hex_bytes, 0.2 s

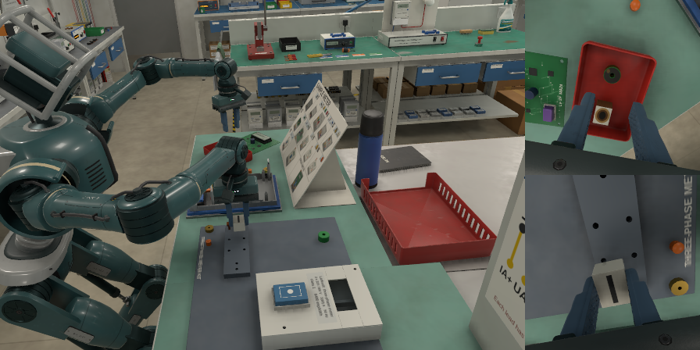R -93 633 848, 0 100 0, -100 0 -10, 29. L -139 569 1326, 0 100 -1, -79 -1 -61, 38. Base. Camera 710, -2 51 86, 100 5 0

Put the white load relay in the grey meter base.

5C97B47FB7F57FA80BFFF800800800800800800A7E800800800
